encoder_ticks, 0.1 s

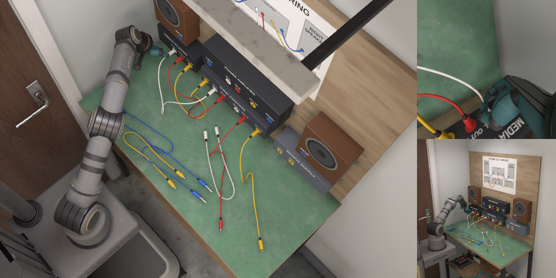R joints -20 53 28 55 -50 56 -54, 610 260 119, 58 -59 -56, 11 74 -66, 0, tips 14 30 91, 16 45 92, 5 38 52. Torso joints 539. Base. Camera 86 -510 1593, 26 28 -92, 73 -68 0
1820,2651,2362,2677,1484,2681,1435,0,14,30,91,16,45,92,5,38,52,539,0,0,2048

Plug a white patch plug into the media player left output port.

1819,2675,2362,2637,1485,2689,1415,0,17,48,79,20,27,78,5,38,52,539,0,0,2048
